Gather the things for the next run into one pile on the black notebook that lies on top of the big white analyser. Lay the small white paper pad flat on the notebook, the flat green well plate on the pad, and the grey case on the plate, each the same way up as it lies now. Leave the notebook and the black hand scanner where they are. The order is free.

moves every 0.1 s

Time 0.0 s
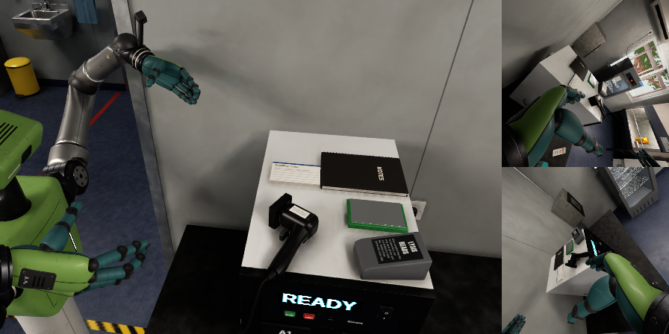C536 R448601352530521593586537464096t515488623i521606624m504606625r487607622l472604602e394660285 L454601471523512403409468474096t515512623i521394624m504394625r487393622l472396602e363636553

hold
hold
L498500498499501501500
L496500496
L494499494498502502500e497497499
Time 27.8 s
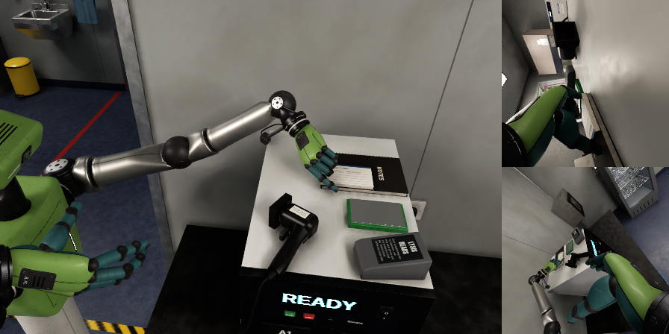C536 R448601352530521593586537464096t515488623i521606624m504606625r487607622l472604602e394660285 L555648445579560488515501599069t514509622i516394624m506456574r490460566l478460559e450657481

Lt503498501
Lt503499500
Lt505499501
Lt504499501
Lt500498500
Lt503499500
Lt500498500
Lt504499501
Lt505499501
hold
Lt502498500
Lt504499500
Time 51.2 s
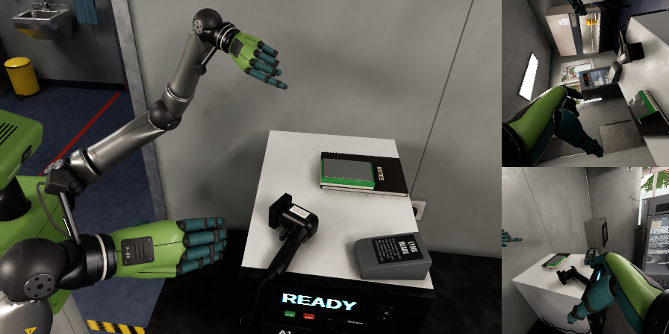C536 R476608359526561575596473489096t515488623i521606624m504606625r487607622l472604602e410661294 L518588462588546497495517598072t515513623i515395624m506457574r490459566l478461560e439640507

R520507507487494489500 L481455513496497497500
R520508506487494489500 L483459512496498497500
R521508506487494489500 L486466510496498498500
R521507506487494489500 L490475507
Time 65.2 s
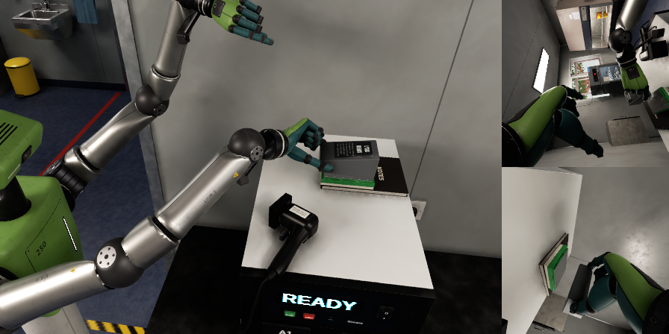C536 R546626437592539493511494599050t516502625i516589627m506545563r490542556l478541551e439645372 L510570468590543497492523597072t515513623i515395624m506457574r490459566l478461560e431626503

R508516534500502499500e490495542
R506513522e493500529
R504508509501501499500
hold
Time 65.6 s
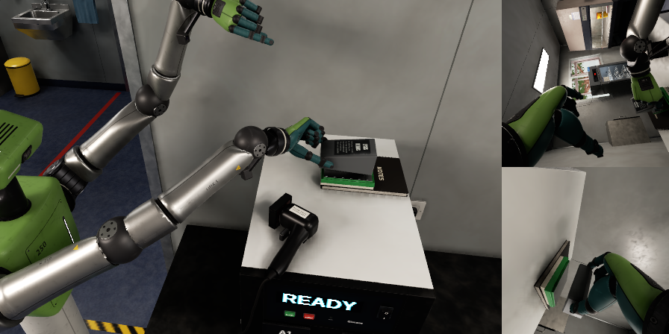C536 R548631446592538491513494599050t516502625i516589627m506545563r490542556l478541551e436644385 L510570468590543497492524597072t515513623i515395624m506457574r490459566l478461560e431626503

R500501500500500500500
hold
R500500500
hold
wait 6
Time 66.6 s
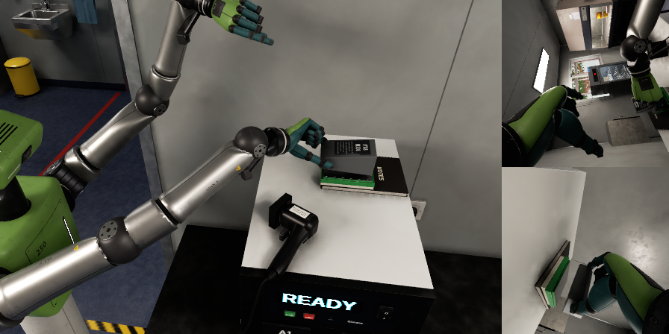C536 R548631445592539491512494599050t516502625i516589627m506545563r490542556l478541551e436644385 L510570468590543497492524597072t515513623i515395624m506457574r490459566l478461560e431626503

Rt500537496r500501500l500501500
hold
hold
hold
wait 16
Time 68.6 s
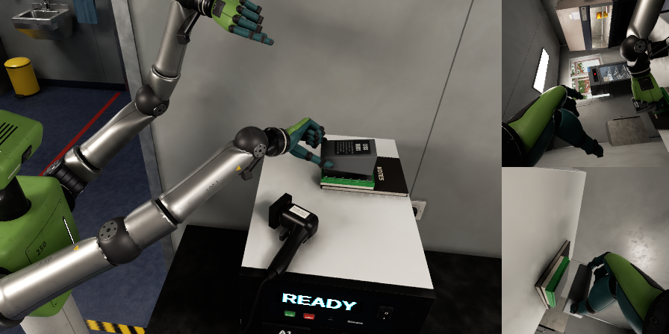C536 R548631445592539491512494599050t515502625i516589627m506545563r490543556l478542551e436644385 L510570468590543497492524597072t515513623i515395624m506457574r490459566l478461560e431626503

R502506501500499500500
R503512502
R504514502500499500500
R504511501500498499500
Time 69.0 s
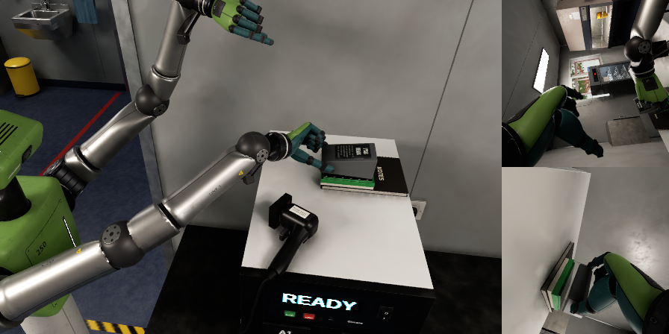C536 R549636446592539492511494599050t515502625i516589627m506545563r490543556l478542551e438646384 L510570468590543497492524597072t515513623i515395624m506457574r490459566l478461560e431626503

R503509501e501502498
R503507500
Rt502538496i501470497
hold
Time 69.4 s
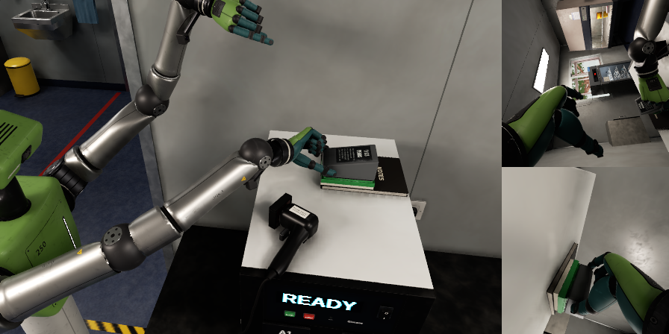C536 R550638446592538493510493599050t514502625i515589626m506545563r490543556l478542551e438647383 L510569468590543497492524597072t515513623i515395624m506457574r490459566l478461560e431626503

hold
R501501500
hold
Rt504537496i503469497
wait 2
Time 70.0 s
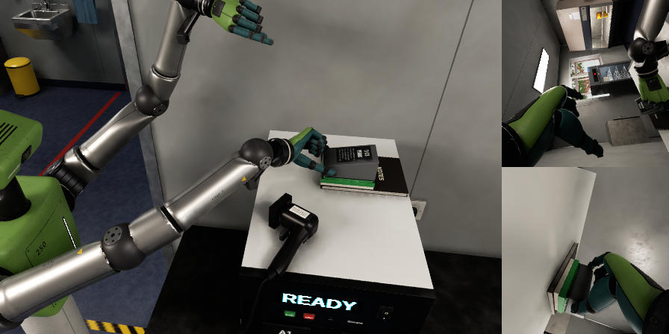C536 R550638446592538493510493599050t514503625i515589626m506545563r490543556l478542551e438647384 L510569468590543497492524597072t515513623i515395624m506457574r490459566l478461560e431626503

R500501500500500501500t502519500i501484500
Rt499500500i499500500
Rt500499500i500501500
Rt500498500
Rt500498501i500501501
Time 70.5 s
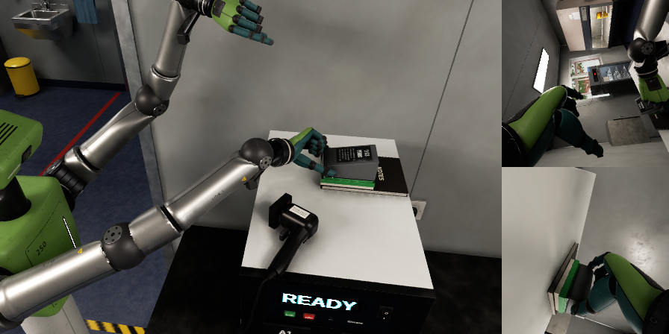C536 R550638446592539493510494599054t513500625i514592626m506545563r490543556l478542551e438647384 L510570468590543497492524597072t515513623i515395624m506457574r490459566l478461560e431626503

Ri500502501
Rt501491499i500510499m500499504r500499502l501498502
R501501500t502490497i501511497m500498507r500498506l500499503
Rt503491497i502510497m500498507r500499505l501498506
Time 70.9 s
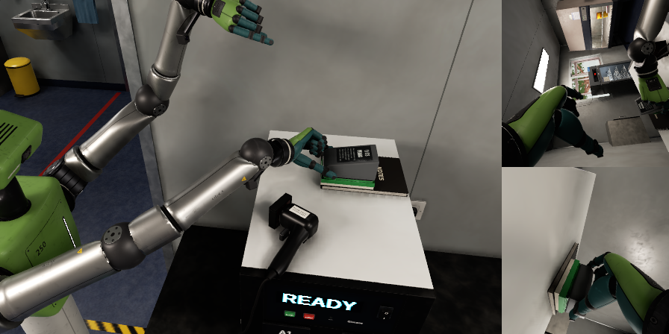C536 R551639446592539493510494599067t514491624i515602625m506543566r490542559l478540553e438647384 L510570468590543497492524597072t515513623i515395624m506457574r490459566l478461560e431626503

Rt502496499i501504499m500500506l500500504
Rt500501500i500500501m500501505r500500502l500500502
Rr500500502l500500502
Rr500500502
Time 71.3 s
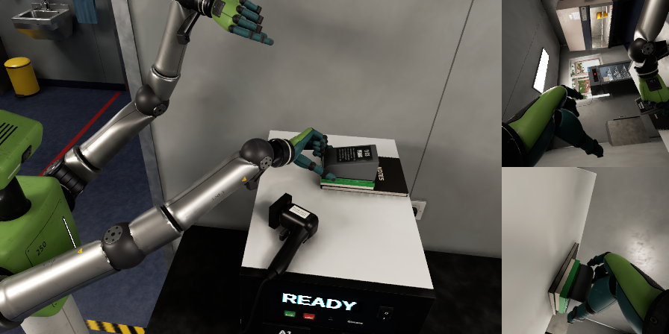C536 R551639446592539493510494599071t515489623i515605624m506543573r490541563l478540557e438647385 L510570468590543497492524597072t515513623i515395624m506457574r490459566l478461560e431626503

Rr500500502
Rl501500501
Rr500499501
Rr500499501
Rl500499501
Rr500500501
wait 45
R499498500t500502501i500498501
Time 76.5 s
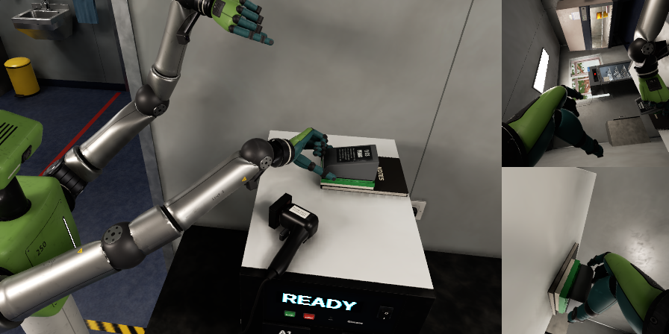C536 R551639446592539493510494599070t515489623i515605624m506544574r490540566l478539560e438647385 L510570468590543497492524597072t515513623i515395624m506457574r490459566l478461560e431626503

R492493500t500500501i500500501
R484486499t500499500i500501500
R473480497
R463477497
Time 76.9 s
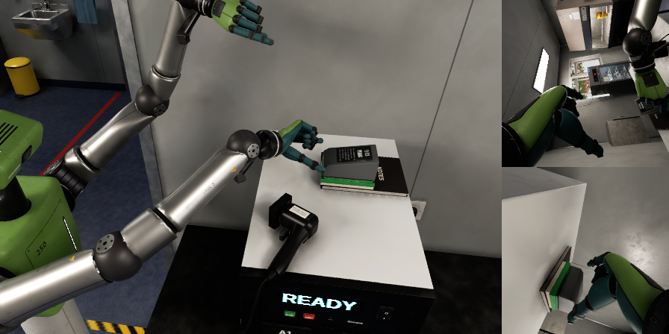C536 R541632446592539493510494599072t515488623i515605624m506544574r490540566l478539560e438643374 L510570468590543497492524597072t515513623i515395624m506457574r490459566l478461560e431626503

R457476495
R456476494
R455477495e486475469
R457478496
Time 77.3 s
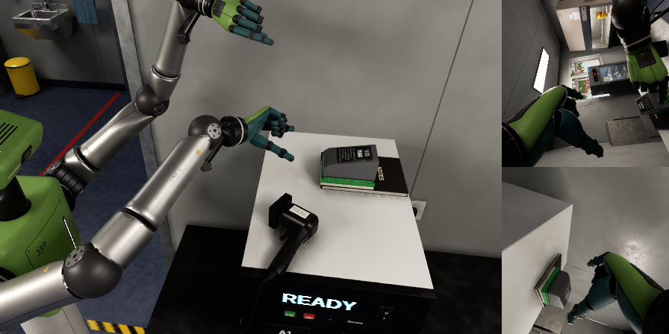C536 R522622444592538493510494599072t515488623i515605624m506544574r490540566l478539560e434633358 L510570468590543497492524597072t515513623i515395624m506457574r490459566l478461560e431626503

R466483496
R476488497
R488494499
hold
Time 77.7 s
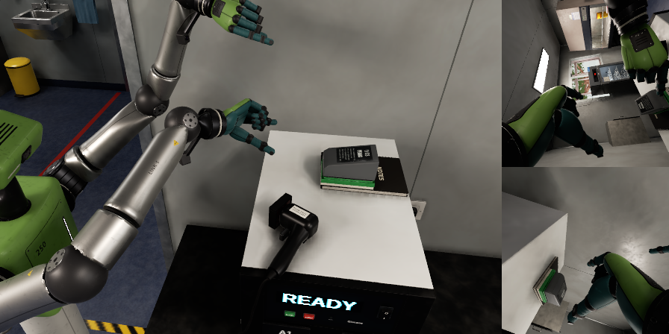C536 R513617443592539493510494599072t515488623i515605624m506544574r490540566l478539560e430628353 L510570468590543497492524597072t515513623i515395624m506457574r490459566l478461560e431626503

hold
hold
R500500500
hold
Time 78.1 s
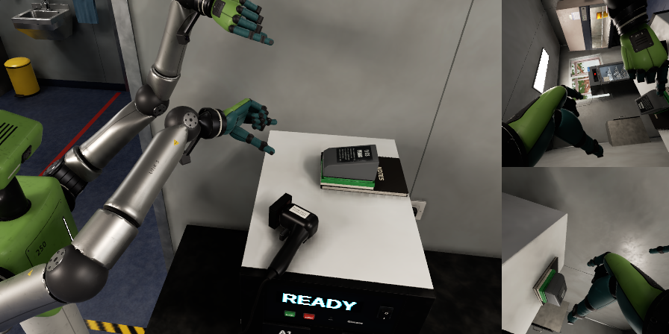C536 R513617443592539493510494599072t515488623i515605624m506544574r490540566l478539560e430628353 L510570468590543497492524597072t515513623i515395624m506457574r490459566l478461560e431626503

hold
hold
hold
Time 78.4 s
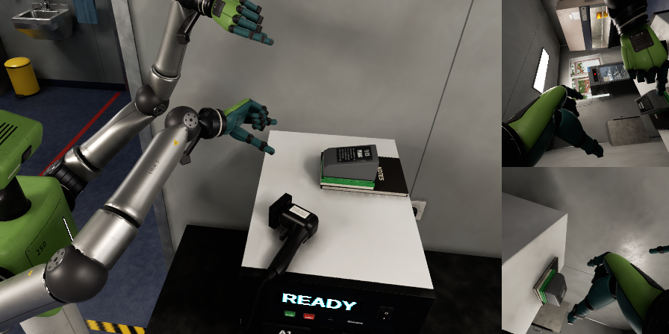C536 R513617443592539493510494599072t515488623i515605624m506544574r490540566l478539560e430628353 L510570468590543497492524597072t515513623i515395624m506457574r490459566l478461560e431626503

hold
hold
hold
hold
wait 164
done
